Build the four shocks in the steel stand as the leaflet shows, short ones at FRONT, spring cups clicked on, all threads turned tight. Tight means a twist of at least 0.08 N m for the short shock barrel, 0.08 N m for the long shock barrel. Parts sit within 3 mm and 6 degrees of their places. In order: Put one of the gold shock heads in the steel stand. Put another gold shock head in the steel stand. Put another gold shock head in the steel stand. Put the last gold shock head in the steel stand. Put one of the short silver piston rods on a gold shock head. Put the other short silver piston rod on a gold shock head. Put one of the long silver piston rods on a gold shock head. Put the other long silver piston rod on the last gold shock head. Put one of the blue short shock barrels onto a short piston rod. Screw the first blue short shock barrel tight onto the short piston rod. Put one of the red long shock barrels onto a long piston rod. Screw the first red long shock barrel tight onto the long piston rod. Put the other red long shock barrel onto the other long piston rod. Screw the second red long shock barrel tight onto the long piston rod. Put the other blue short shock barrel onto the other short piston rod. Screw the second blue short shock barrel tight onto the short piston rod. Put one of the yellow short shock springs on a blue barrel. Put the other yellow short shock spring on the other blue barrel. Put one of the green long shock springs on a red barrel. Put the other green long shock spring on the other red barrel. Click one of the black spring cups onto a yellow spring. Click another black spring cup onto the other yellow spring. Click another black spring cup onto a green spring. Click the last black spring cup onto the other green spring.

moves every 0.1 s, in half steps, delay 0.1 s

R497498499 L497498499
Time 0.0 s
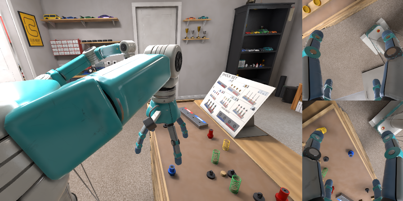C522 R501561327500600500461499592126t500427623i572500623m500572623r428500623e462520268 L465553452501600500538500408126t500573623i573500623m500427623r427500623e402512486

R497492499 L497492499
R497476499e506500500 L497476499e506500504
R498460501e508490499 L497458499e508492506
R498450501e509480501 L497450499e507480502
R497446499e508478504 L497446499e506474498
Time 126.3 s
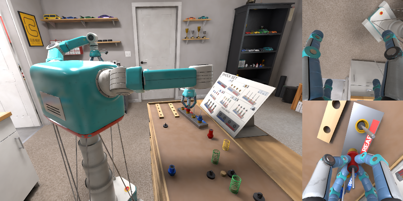C522 R556596457499600499596500471014t500487622i514500621m500514622r487500621e545530387 L387535538500600500583500444126t500573623i573500623m500427623r427500623e319502529

R499498498502606499500e501492502
R499498498500608500500
R500496500500608500500
R500498500499606498500
R499498498499606498500
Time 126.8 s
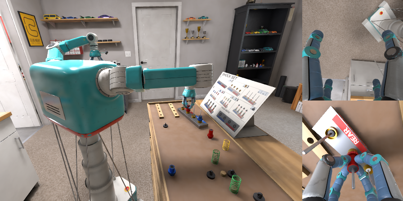C522 R556596457499600500527500404014t500487622i514500621m500514622r487500621e545529387 L387535538500600500583500444126t500573623i573500623m500427623r427500623e319502529

R499496498500606500500
R499496498500608500500
R500496500499606498500
R500498500499606498500
R499498498502606499500
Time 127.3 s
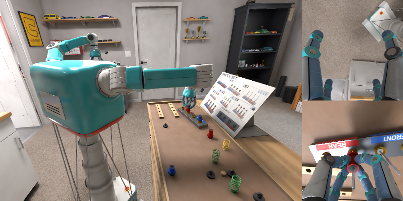C522 R556596457500600499434499425014t500487622i514500621m500514622r487500621e545530387 L387535538500600500583500444126t500573623i573500623m500427623r427500623e319502529

R499498498502608499500e501492497
R499498498500608500500
R499496498498608501500
R499496498499606498500
R499496498499606498500
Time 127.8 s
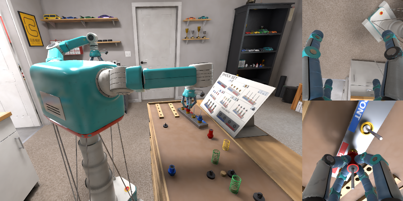C522 R556596457499600500401499515014t500487622i514500621m500514622r487500621e545529387 L387535538500600500583500444126t500573623i573500623m500427623r427500623e319502529

R499496498500608500500
R498496501500606500500
R498498501500606500500
R499498498500600500500
R499496498500564500500
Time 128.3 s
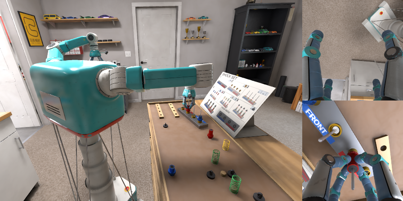C522 R556596457499600500458500591014t500487622i514500621m500514622r487500621e545529387 L387535538500600500583500444126t500573623i573500623m500427623r427500623e319502529

R499496498500524500500
hold
hold
R499498498500496500500t500509495i490499495m500487493r510499495
R499498498500492500500t500503499i496500499m500495498r504500499
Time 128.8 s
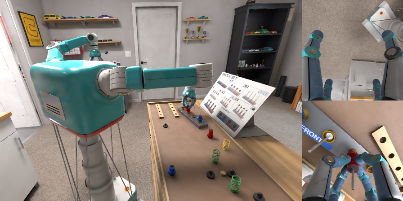C522 R556596457499600500475500597014t500487622i514500621m500514622r487500621e545529387 L387535538500600500583500444126t500573623i573500623m500427623r427500623e319502529

R499498498500486500500t500499500i501500500m500501500r499500500
R497496499500474500500t500498500i502500500m500502500r498500500
R498496501500442500500t500497500i503500500m500503500r497500500
R500496500500410500500e501494502
R499498498500398500500t500498500i502500500r498500500
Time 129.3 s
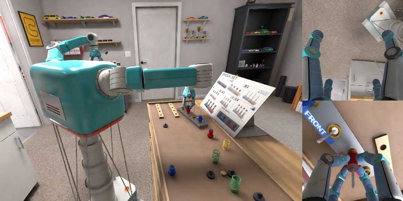C522 R556596457499600500445500583020t500483622i517500622m500517622r484500622e545529387 L387535538500600500583500444126t500573623i573500623m500427623r427500623e319502529

R499498498500394500500t500497500m500502500r498500500
R499498498500392500500i502500501m500503501r497500501
R499496498500392500500t500497501i502500501r497500501
R499498498500394500500i502500501r497500501
R499498498501394502500m500502500
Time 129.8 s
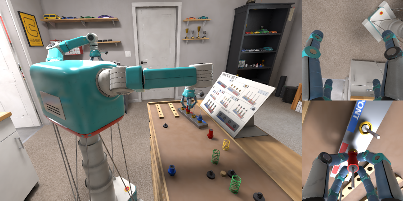C522 R556596457500600500400500499027t500480623i520500623m500520623r481500623e545529387 L387535538500600500583500444126t500573623i573500623m500427623r427500623e319502529

R498498501501394502500
R498496501500392500500i501500500
R499496498500392500500
R499498498500394500500
R499498498501394502500e500496500
